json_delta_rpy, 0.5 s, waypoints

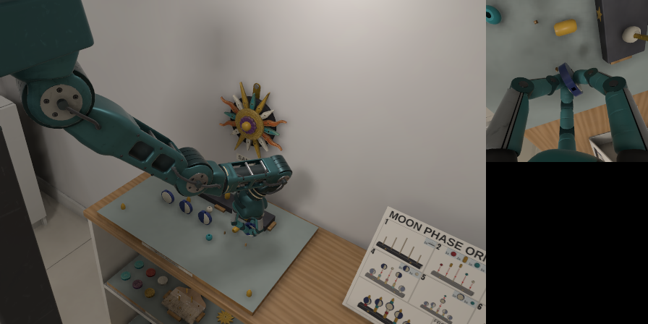R 494 -190 82, 12 -2 -99, 60 -79 9, 8, tips 0 -9 150, 16 9 153, -8 5 149. Base. Camera -302 -552 952, 72 37 -58, 50 -86 8

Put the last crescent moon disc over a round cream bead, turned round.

{"arm": {"position": {"x": 34.2, "y": 0.9, "z": 20.4}, "rotation": {"roll": -6.2, "pitch": 1.1, "yaw": 37.2}, "grip": 0.00, "thumb": {"thumb_x": 0.0, "thumb_y": 3.7, "thumb_z": -2.0}, "index": {"index_x": -15.5, "index_y": -9.0, "index_z": -8.5}, "middle": {"middle_x": 5.5, "middle_y": -3.5, "middle_z": -3.5}}}
